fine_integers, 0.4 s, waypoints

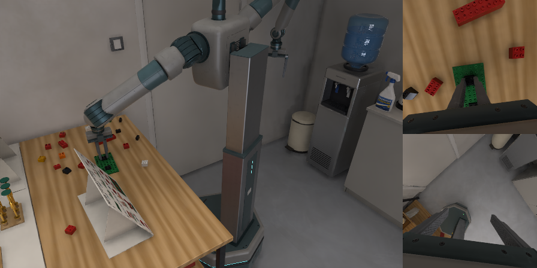R -42 -538 326, 0 0 -100, -95 -31 0, 128. L 538 400 26, 0 0 -100, -49 -87 -1, 24. Base. Camera -672 1251 1030, 46 -71 -53, -84 -55 0
-4177,-53786,32600,-25377,18462,-27,12800,53773,39977,2561,-30337,7965,-34,2445,0,0,0

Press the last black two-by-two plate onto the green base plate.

-4201,-53812,32597,-25377,18467,-28,12800,53823,39978,2577,-30393,7979,84,4079,-3,-1,-3
